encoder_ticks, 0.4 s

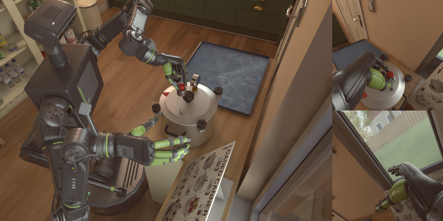R joints 49 57 11 120 60 -78 89, 476 -343 411, 69 68 -25, 72 -66 20, 96, tips 15 -12 123, 21 106 124, 4 106 125, -13 107 122, -28 104 102. L joints 125 10 -89 97 74 -91 140, 490 -72 310, 40 -46 -79, -76 -65 0, 8, tips 16 -30 124, 15 -61 125, 6 -45 63, -10 -42 56, -22 -41 51. Torso joints 295. Base. Camera 525 -684 898, -10 64 -77, 99 10 -4
2608,2693,2177,3413,2729,1165,3059,96,15,-12,123,21,106,124,4,106,125,-13,107,122,-28,104,102,3471,2159,1031,3151,2895,1010,3644,8,16,-30,124,15,-61,125,6,-45,63,-10,-42,56,-22,-41,51,295,0,0,2048

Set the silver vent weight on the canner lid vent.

2607,2693,2178,3414,2730,1164,3060,96,15,-12,123,21,106,124,4,106,125,-13,107,122,-28,104,102,3419,2136,997,3193,2835,1033,3712,0,18,-51,118,19,-42,118,6,-45,63,-10,-42,57,-21,-41,52,295,0,0,2048
